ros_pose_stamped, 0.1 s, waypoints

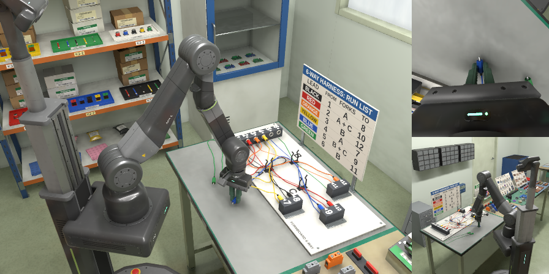R 404 195 23, 0 0 -100, -95 32 0, 13. Base. Camera 559 -887 1054, -19 80 -56, 98 21 -4
pose: {position: {x: 0.4037, y: 0.1947, z: 0.0229}, orientation: {x: 0.581, y: -0.814, z: -0.002, w: 0.002}}
gripper: {position: 0.0129}
base: {forward: 0.0000, left: 0.0000, turn_left: 0.000}

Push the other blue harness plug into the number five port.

pose: {position: {x: 0.3758, y: 0.2297, z: 0.0354}, orientation: {x: 0.496, y: -0.868, z: -0.002, w: 0.002}}
gripper: {position: 0.0000}
base: {forward: 0.0001, left: -0.0001, turn_left: 0.000}
